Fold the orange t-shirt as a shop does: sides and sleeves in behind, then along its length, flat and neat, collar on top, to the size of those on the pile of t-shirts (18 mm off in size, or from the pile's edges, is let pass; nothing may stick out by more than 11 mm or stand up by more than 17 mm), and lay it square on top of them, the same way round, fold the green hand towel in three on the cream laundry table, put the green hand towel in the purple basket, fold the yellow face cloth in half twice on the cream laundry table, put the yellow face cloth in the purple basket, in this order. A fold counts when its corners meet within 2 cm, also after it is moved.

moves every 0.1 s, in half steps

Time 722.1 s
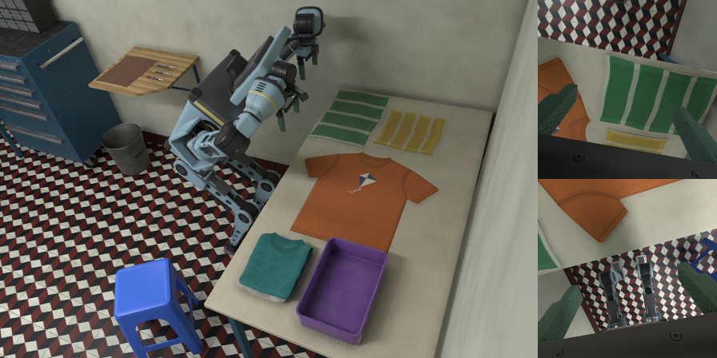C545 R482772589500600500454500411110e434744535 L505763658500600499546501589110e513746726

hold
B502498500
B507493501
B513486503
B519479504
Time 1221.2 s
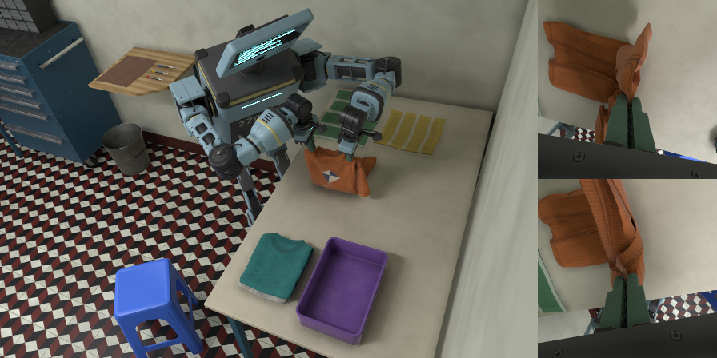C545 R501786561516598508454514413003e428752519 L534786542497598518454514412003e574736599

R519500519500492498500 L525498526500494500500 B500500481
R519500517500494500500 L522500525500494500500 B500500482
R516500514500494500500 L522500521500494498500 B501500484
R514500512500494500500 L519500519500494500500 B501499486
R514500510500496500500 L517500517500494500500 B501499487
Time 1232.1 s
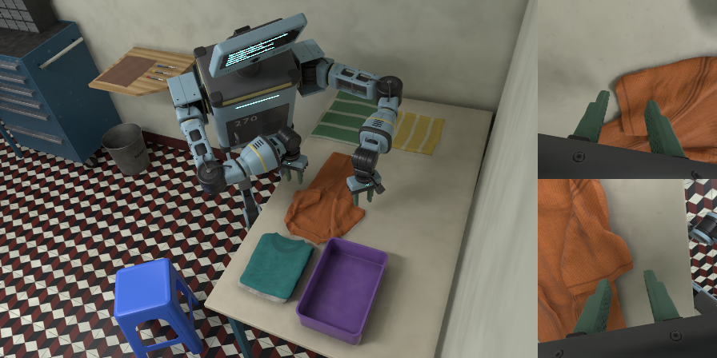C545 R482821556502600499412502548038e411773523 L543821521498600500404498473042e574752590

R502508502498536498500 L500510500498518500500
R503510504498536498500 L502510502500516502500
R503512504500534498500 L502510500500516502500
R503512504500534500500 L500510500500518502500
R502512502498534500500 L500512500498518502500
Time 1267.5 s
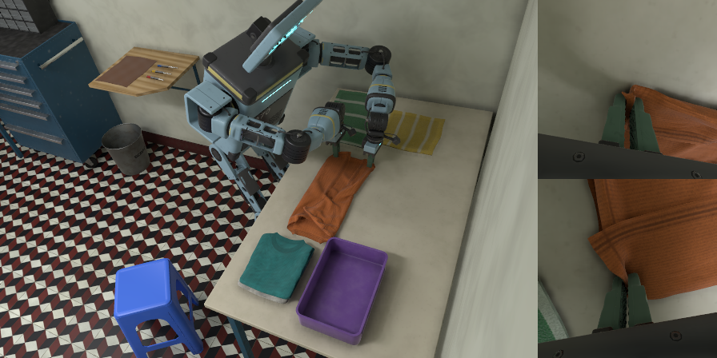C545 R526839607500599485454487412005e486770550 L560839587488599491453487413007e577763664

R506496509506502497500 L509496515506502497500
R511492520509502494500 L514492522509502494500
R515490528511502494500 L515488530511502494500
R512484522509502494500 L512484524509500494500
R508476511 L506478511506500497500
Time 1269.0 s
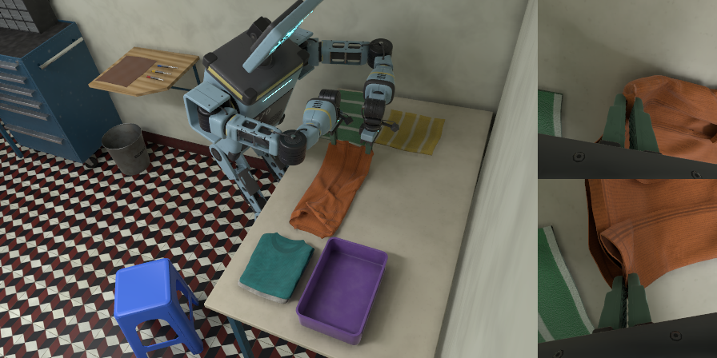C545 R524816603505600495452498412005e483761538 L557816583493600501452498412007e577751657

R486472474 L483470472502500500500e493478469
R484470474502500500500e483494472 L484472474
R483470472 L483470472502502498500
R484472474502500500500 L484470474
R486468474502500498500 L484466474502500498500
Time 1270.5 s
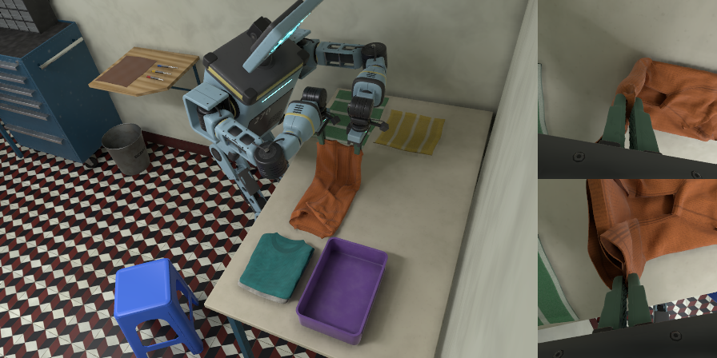C545 R511795580508600501452505413005e465752514 L543795561496600508452505412007e566739630

R480486467502500498500 L480486467502500500500
R480486467502500498500 L478486467502500498500
R480488467504500499500 L478488467502500498500
R480492467 L478492467502500500500
R483494470502500500500 L483494470502500500500
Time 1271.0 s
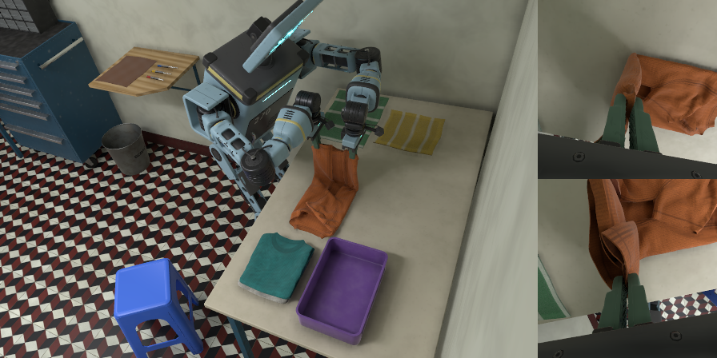C545 R506791570510599504452508413005e455752507 L538791551497599510452507413007e559737620

R486496478 L486496478502500498500
R491496483 L490498486
R494498491 L494500491
hold
hold
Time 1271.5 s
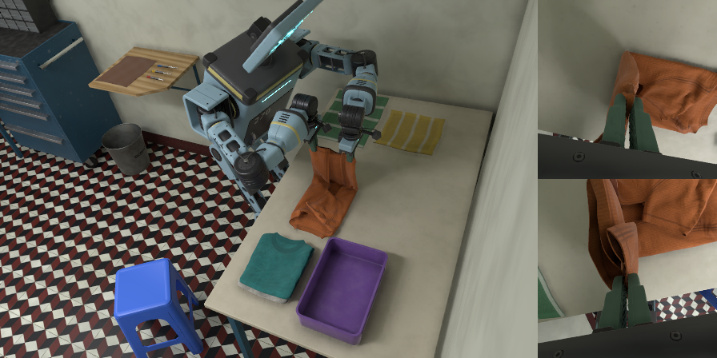C545 R503791566510599504452508413005e450752505 L535791547498599511452509413007e555737616

hold
hold
hold
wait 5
R502500500 L500500502
R502500502502498500500 L503500504 B500500498
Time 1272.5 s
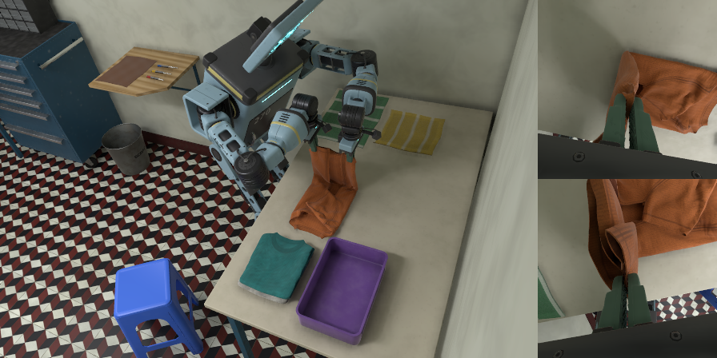C545 R504791566510599504452508413005e450752505 L535791547498599510452508413007e556737616

R503500504 L505498505502498500500 B500500497
R505500505500498500500 L507498507 B500499495
R507500507 L510500509500498500500 B501499493
R510500509500498500500 L510500513500496500500 B501499492
R512500510500496500500 L514500514500496500500 B500499490
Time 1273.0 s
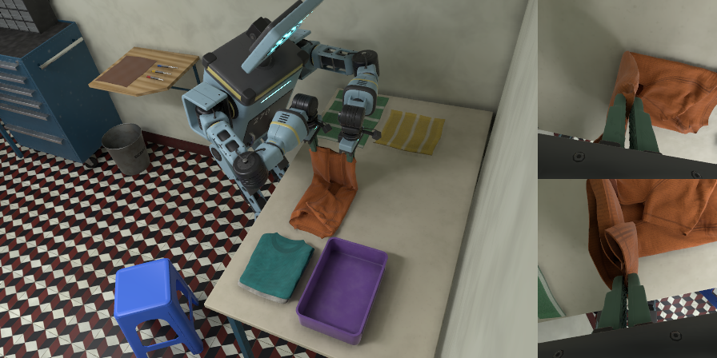C545 R504791566510599504452509413005e450752505 L536791547498599511452509413007e557737615

R512500512500494500500 L515500518500496500500 B500499489
R510500514500494500500 L515500520500494500500 B501499487
R515500516500494500500 L518500521500494500500 B501499486
R517500515500494500500 L522500523500494500500 B501499484
R517500517500494500500 L523500527500494500500 B501499483
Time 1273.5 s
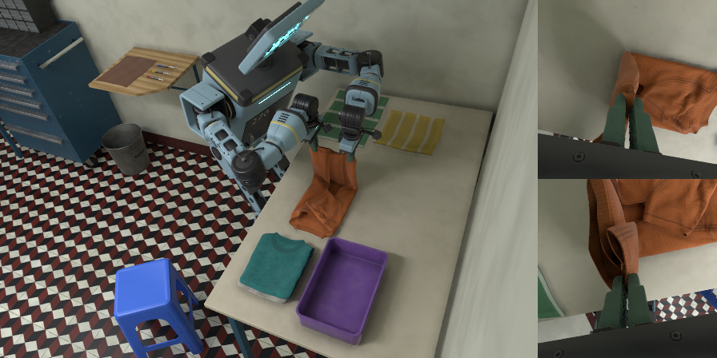C545 R504791566510599504452508413005e448752507 L536791547498599511452509413007e561737614

R517500519500492498500 L523500529500492500500 B501498482
R520500521500492498500 L525500530502492500500 B501498481
R522500521500492500500 L525500530502492500500e521492529 B501498480
R522500523500492500500 L528500532500492500500 B501498479
R522500525500490500500 L530498534500492500500 B501498478
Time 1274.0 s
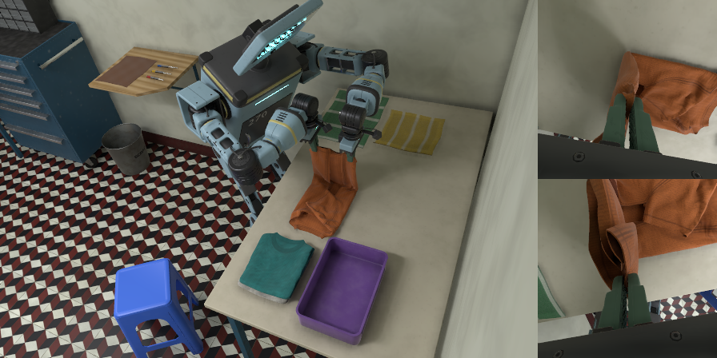C545 R504791566511599504452508413005e445751510 L536790548498599511452509413007e565736613

R522500525502490500500 L528500534500490500500 B501498477
R522500525502490500500 L530500536500490500500 B501498477
R523500527500492500500 L530500536500490500500 B501498477
R525500526500492500500 L530500536500490500500 B501498476
R527500526500490500500 L530500538502490500500 B501498476
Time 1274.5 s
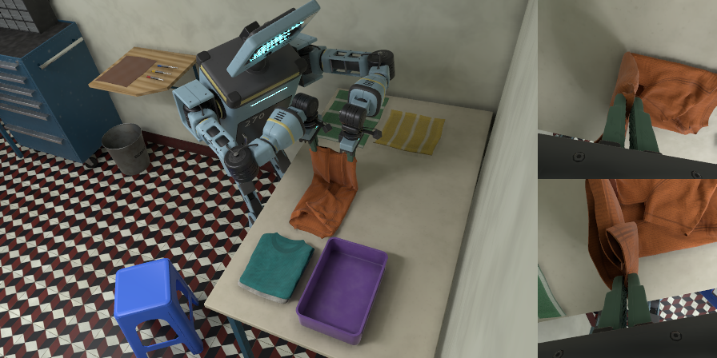C545 R504791567510599504452509413005e441751513 L536791548498599511453508412007e570736611

R524500524500490500500 L530500538502492500500 B501498476
R525500526500490500500 L530500536500492500500 B501498476
R525500526500490500500 L530500536500490500500 B501498476
R522498525500490500500 L530500536500490500500 B501498476
R522498525500492500500 L530500536500490500500 B501498477
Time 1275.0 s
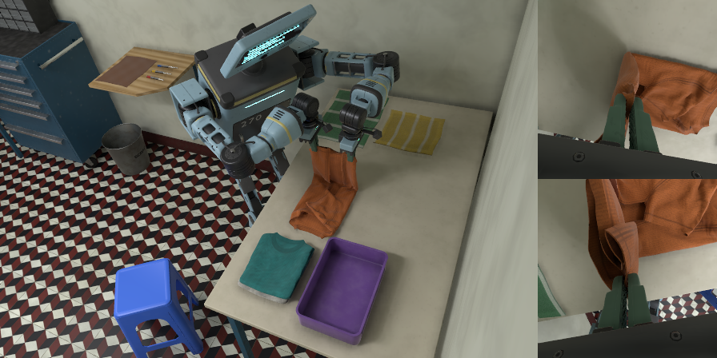C545 R504791567510599504452509413005e438750517 L536791548498599511452509413007e575737608

R522500525500492500500 L530500534500490500500 B501498477
R522500523500490500500 L530500534502492500500 B502498478
R522500523500490500500 L528500532502492500500 B502498479
R522502521500492500500 L525500530500492500500 B501498480
R520500521500494498500 L525500530500492500500 B500498480
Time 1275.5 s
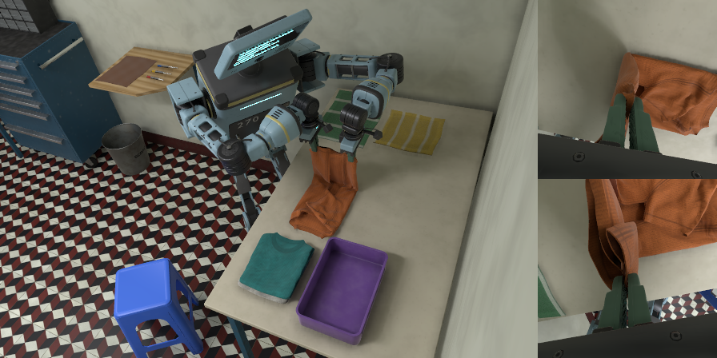C545 R504791566510599504452508413005e435750521 L536791547498599511452509413007e578738606

R518498521500492498500 L523498531500492500500e516496536 B501498481
R517500519500492500500 L521498527500492500500e513492532 B501499483
R517502515500494500500 L520500523500494500500 B501499484
R515500516500494500500 L520500521500494500500 B501499485
R512498514500494500500 L517500519 B501499486
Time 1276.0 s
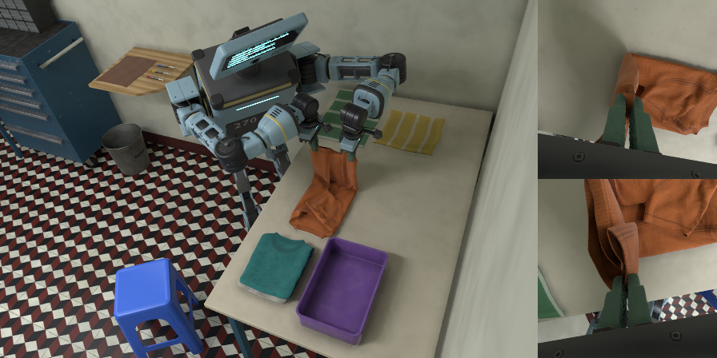C545 R504791567510599504452508412005e433749524 L536791548498599511453508412007e580737605

R510500513 L513500518502496500500 B500499488
R510500511500496500500 L513500516502496500500 B500499490
R510500509 L512500512500496500500 B500499492
R507500507502498500500 L510500511 B501499493
R505500507502498500500 L508500509500498500500 B501499494
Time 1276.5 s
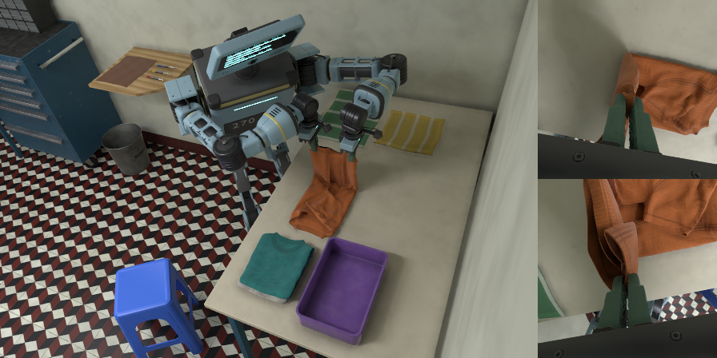C545 R504791566510599504452509413005e432749526 L536791548498599511452509413007e580738605

R505500503500498500500 B500500496
R502500502 L502500502
hold
L500500502
hold
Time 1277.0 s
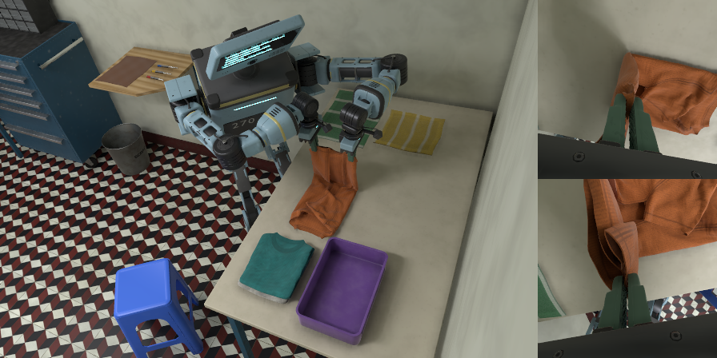C545 R504791567510599504452509413005e432749527 L536791548498599511452509413007e580738605

hold
hold
hold
hold
R497504494 L497504494
R494508489 L494508489
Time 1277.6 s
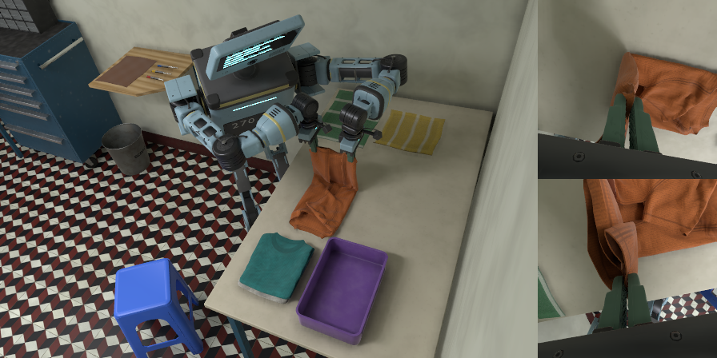C545 R503791566510599504452509413005e431749526 L535791547498599511452509413007e580738604

R491512481502500500500 L489512484502500500500
R488516478 L486516478
R485520472502498498500 L483520472502498498500
R485520470502498498500 L483520470
R483522468 L483522470502500500500
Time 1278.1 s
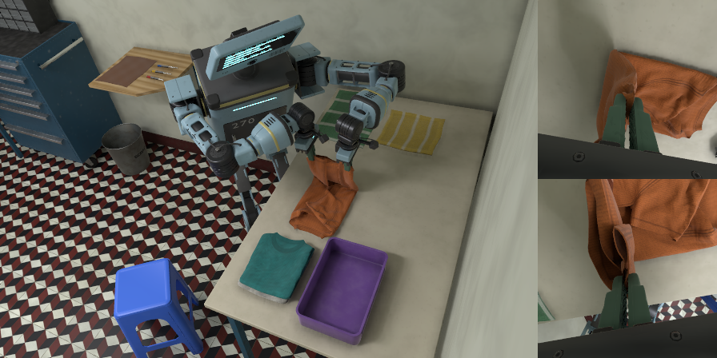C545 R500796559511599506453511412005e425752523 L532796540499599513453511412007e577739597

R485524470502500500500 L483522472502500500500
R485522470504500499500 L483522472502500498500
R485522470 L483522472
R485524470502498498500 L483524470502498500500
R485524470502498498500 L483524470502498500500
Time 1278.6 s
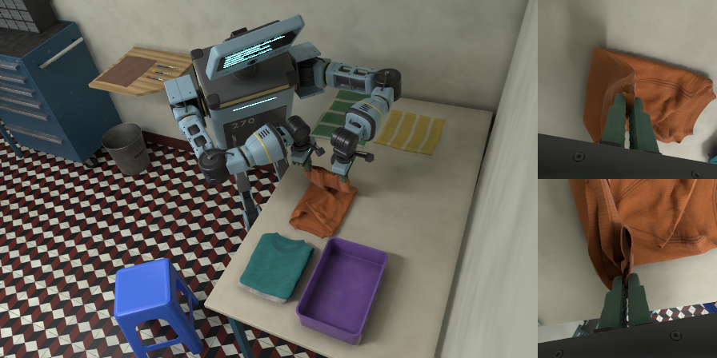C545 R496803550512599508454513412005e418757519 L527802532500599515454513412007e572742588

R483524470502500500500 L483524472
R485524472502500500500 L483524472502500498500
R485524472 L485524472
R485524470502500498500 L483526472502500500500
R485524470 L483526472502500500500
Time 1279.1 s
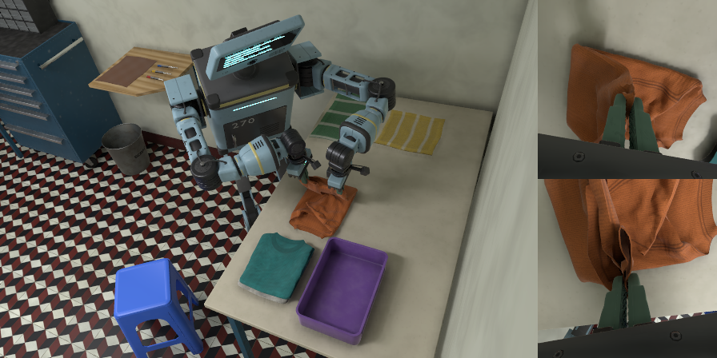C545 R492809542513599510454515413005e410761517 L523809525501599517454515413007e566745579

R485526472502500500500 L483524472
R486526474502500500500 L483526472
R485526472502500500500 L485528472502500500500
R485526472502500500500 L485526472
R485528472502500498500 L483526472502500498500
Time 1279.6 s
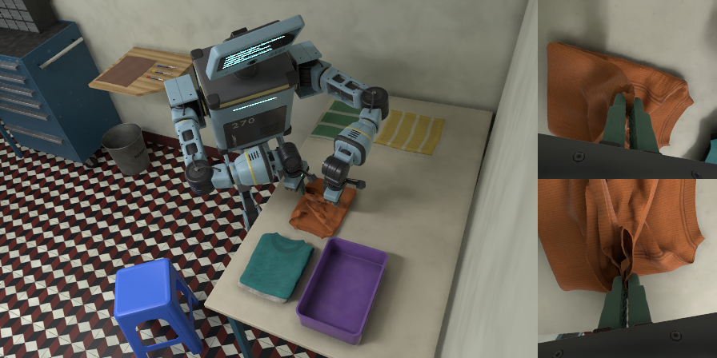C545 R488817535514598512454517413005e404765516 L519816517502598518454517413007e558749572

R486528474502500498500 L486528474
R486528474502500500500 L486528474502500500500
R488528474502500500500 L486528476502500500500
R488528476504500497500 L486528476502500498500
R488526478 L486528478502500498500
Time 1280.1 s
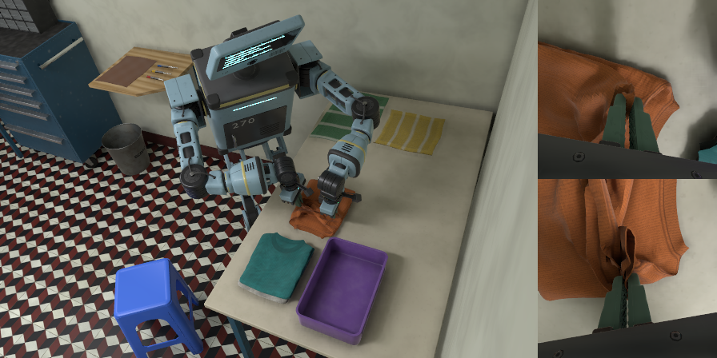C545 R484824528515598514454520413005e399769516 L515824510503598520454519413007e550754566

R491524479 L487526482
R493518485502500500500 L491520485502500500500
R494514491 L496512488
R497508494 L497506494
hold
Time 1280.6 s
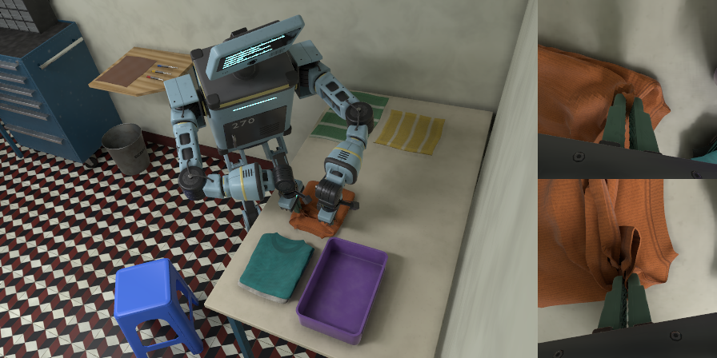C545 R483828524515598515454521413005e397771516 L513828507503598521454521414007e544757562

hold
L500500500
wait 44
R498502498 L500502498
R495508493502500498500 L497508492502500498500
R490516487504500497500 L493516485504500497500
R489520484504500497500 L491522481504500497500
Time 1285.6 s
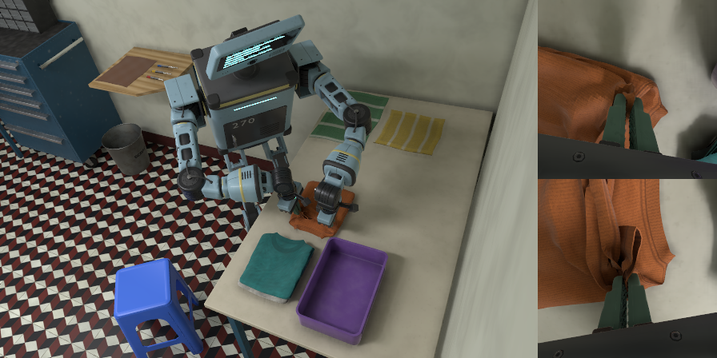C545 R482830523516597516455522414005e395772516 L513830505504597523454522414007e541758561

R491520483504500497500 L491522483504500497500
R494518487504500497500 L492518489504500497500
R494516491504500497508 L495516493504500499505
R497512494 L497512492
R497506494500500500520 L497506494500500500514
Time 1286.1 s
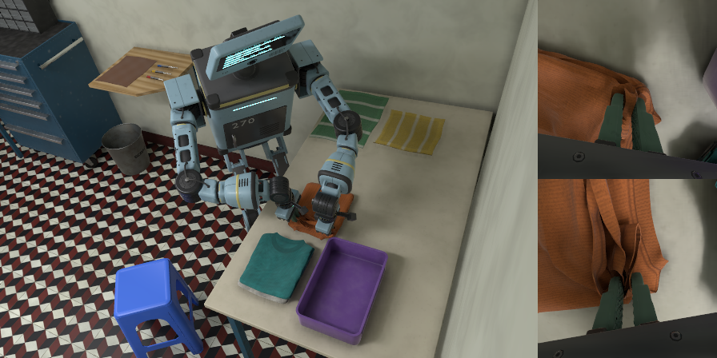C545 R480835520518596519455526414013e393775516 L511835502505596526455525415012e533761558

R497502492 L497502492
R494500489496500503510 L494500489496500501511
R492498487495500505500 L492498487494500503500
R492496487493500505503 L493496485492500503500
R494492489494500503500 L496492488494500503500
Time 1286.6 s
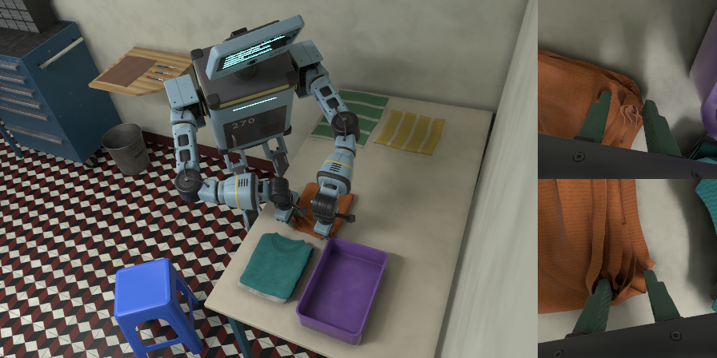C545 R478835517516597516454521414039e393773516 L509834499504597522454522414036e531761557

R497488492496500501505 L497488492496500503507
R495482497496500503500 L499482494494500503500
R496480499494500503506 L499478494494500503507
R496478501492500503500 L502476498494500503500
R497478505492500503506 L504478501492500503505
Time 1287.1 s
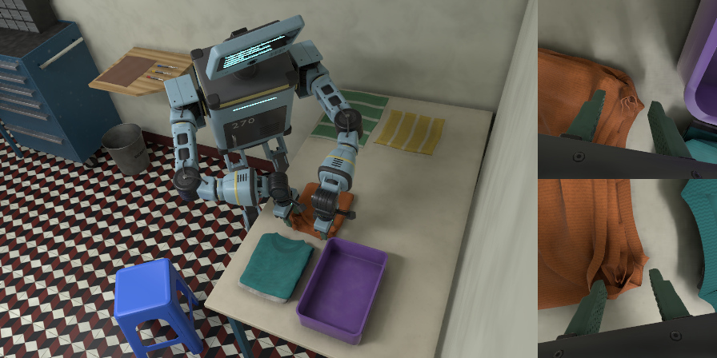C545 R477830516514598511454516413050e392770515 L509829498502598518454516413050e535759558

R500480510494500503500 L507482507492500503500
R503484516494500503500 L510484513494500503503
R503488516496500503500 L508488513496500503500
R502492514496500503500 L506492511
L503496506498500502500
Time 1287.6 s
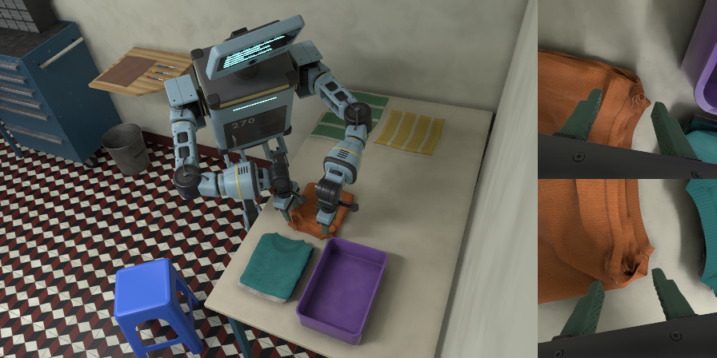C545 R477826519511599506454511412056e393767514 L511826500500599513453511412058e543756562

R500500502500500500503
hold
R500500500
hold
hold
R500502500 L500504498502500500503
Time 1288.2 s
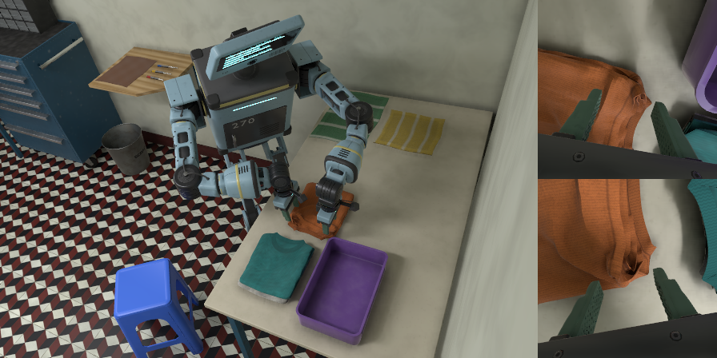C545 R477826520511599506453511412059e394767514 L511825500499599512453510412058e544756562

R498506498502500500506 L499508496502500500507
R495510497 L501510494
R493512497502500500500 L501512494502500498500
R496516499 L499514496
R498518498 L499518496
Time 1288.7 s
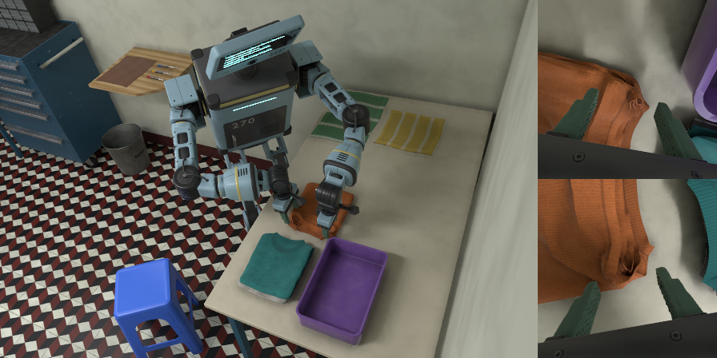C545 R476828519511599507454512412065e393769515 L511828499500599514453512412065e541758561

R500520498 L502518498
R500520500 L500520500
R500520500 L498520500
R500518500500500500495 L498520498500500500495
R500518498 L500518498
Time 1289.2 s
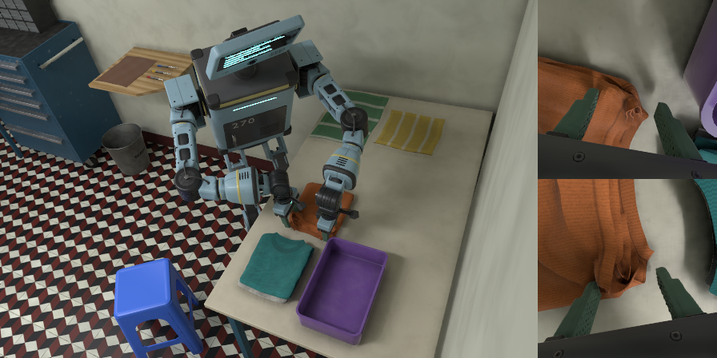C545 R476834519511599507453512412061e393772515 L511834499500599514454512412060e539761560

R500518498500500500496 L500518498500500500497
R497518496 L499518496
R497516496 L497516496
R497512496 L498512498
R500508498 L500508498
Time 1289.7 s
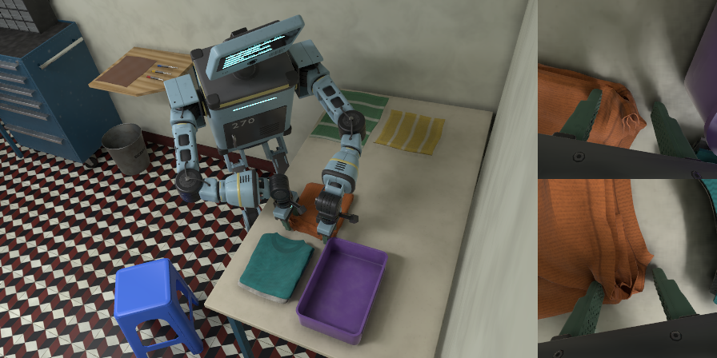C545 R476838518511599507454512412057e393773516 L511838498500599514453512412057e537763560

R500506498
L500504498
R500502500500500500500
hold
hold
R500504498
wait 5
R500504500500500500495 L500504498500500500495
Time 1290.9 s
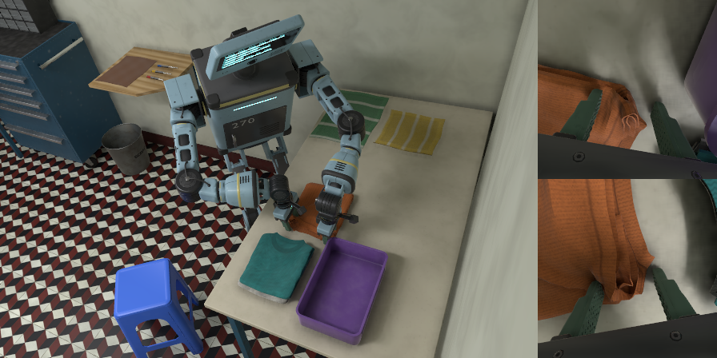C545 R476838518512599508454512412057e392774516 L511838498500599514453512412057e537763560

R500504500500500500489 L500506500500500500489
hold
R500504500500500500493 L500506502502500500494
R500506500502500500500 L500506502504500499500
R498506498504500499494 L500506500504500499493
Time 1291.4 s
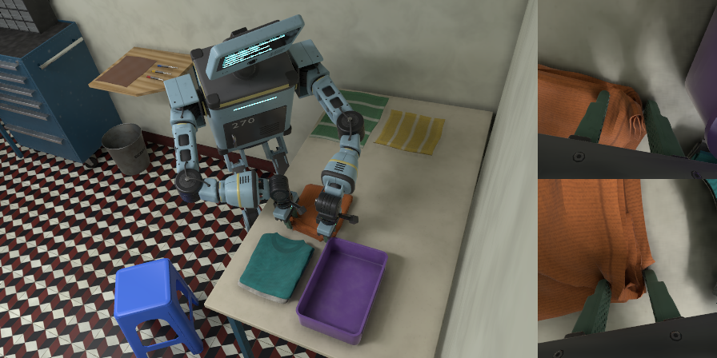C545 R476838519512599508454513412040e392774516 L511838498500599515453513413041e536763559

R500504498506500497500 L500506502506500497500
R500506498506500497493 L502506502506500497494
L502506502506500497500
R498506500504500499494 L502506502504500497493
R498504500504500499500 L502506502504500497500
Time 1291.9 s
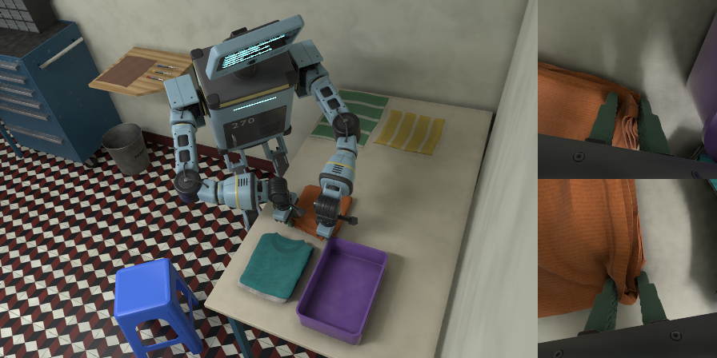C545 R476838519515598514454519413023e391775516 L511838499503598520454519413022e532764558

R498506498504500499493 L500504500504500497493
R500506500504500499500 L500506502504500497500
R500506500504500499500 L500506500504500499500
hold
hold
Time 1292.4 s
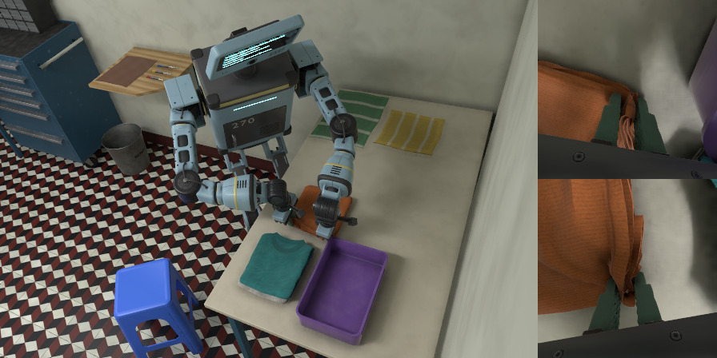C545 R476838519516597517455522414017e391776517 L511838499504597522454522414016e530764557

R500506500500502500492 L502506502502500500492
R500506500500502500492 L502506502502500500492
R498506500500500500495 L500508500500500500495
R500506500500498500495 L500508500500498500495
hold
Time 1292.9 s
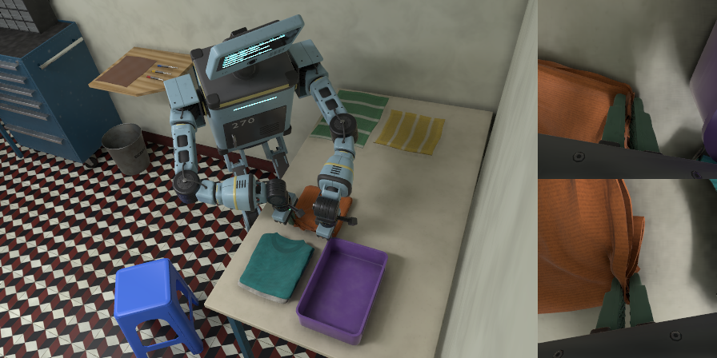C545 R477838519517597517455523414007e390776516 L511837499504597523455522414007e530764557

R500508500500500502500 L502510500500500500500
hold
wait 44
R498502500 L500504500
R498496500 L500500500498500500500
R500490502498500502500 L502492500
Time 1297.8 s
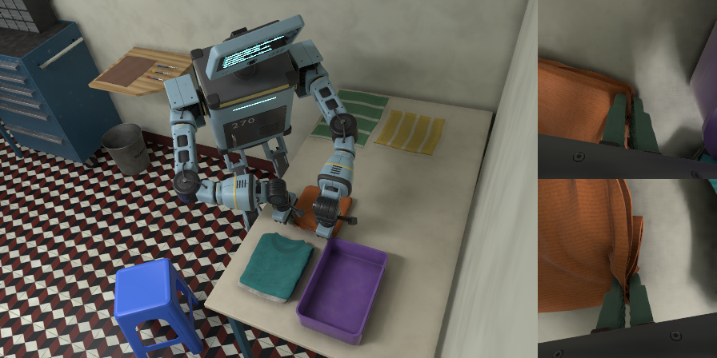C545 R476837519517597517455523414007e390775516 L511837499504597523455522414007e530763557

R500484502496500503500 L502484500496500501500
R500478502 L502478502496500503500
R500474502496500501500 L502474502496500503500
R502474502496500503500 L503474504496500503500
R503474504496500503500 L503474504496500503500e521476507
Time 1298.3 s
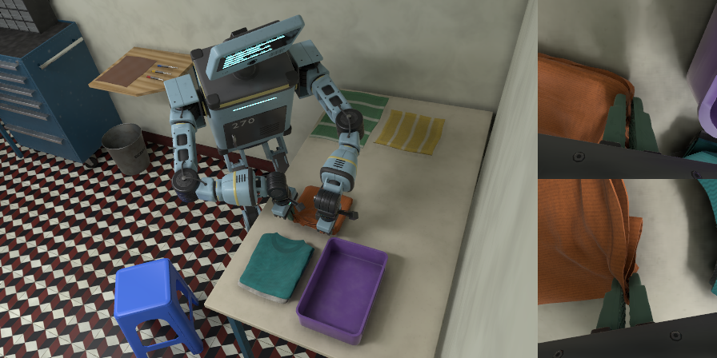C545 R477831519515598513454519413007e391772515 L511831499503598520454519413006e536760559

R503474506496500503500 L503474504496500503500
R503474506496500503500 L503474504496500501500
R501478506496500503500 L503478506496500501500
R503480504 L503480506496500503500
R503484504498500500500 L503484504
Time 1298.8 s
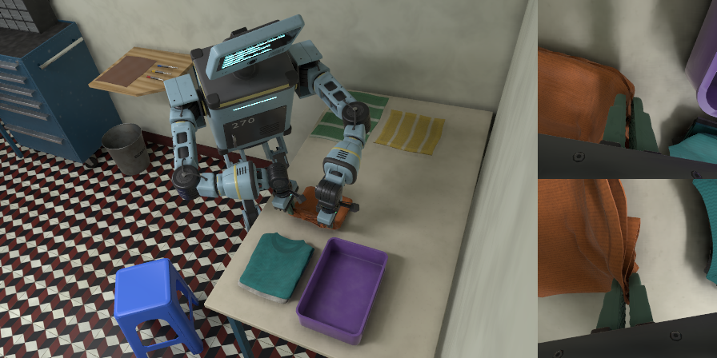C545 R477825521513599510454515413007e392768514 L512825501501599516454514413006e542755561

R501490504 L503488504
R500494502498500502500
hold
R500500500500500500500
R500502500
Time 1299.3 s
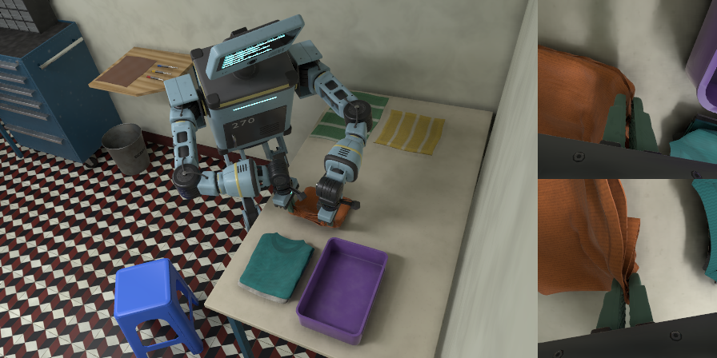C545 R478823521512599509454514412007e393767514 L513823501500599516454514413006e543754561

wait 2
L500500500
hold
R500496500 L500496500498500500500
R500490502 L500490500
R500480502498500500500 L502482502
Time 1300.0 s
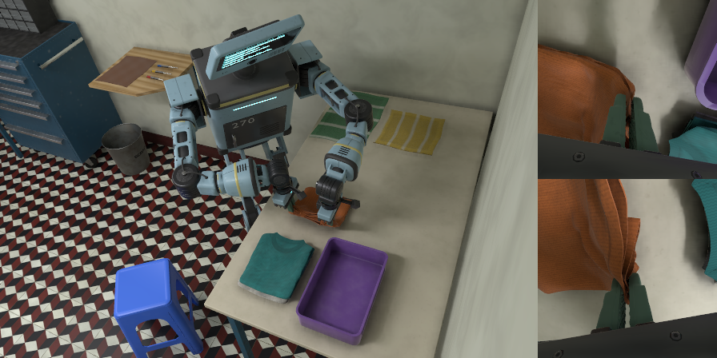C545 R478822521512599509454514412007e393766514 L512821501500599515454513412006e543753562

R501476504 L503476504498500500500
R503470504498500502500 L503470504
R503468504496500503500 L503468504498500502500
R503466504 L503466504498500502500
R503466506498500502500 L503466506496500503500
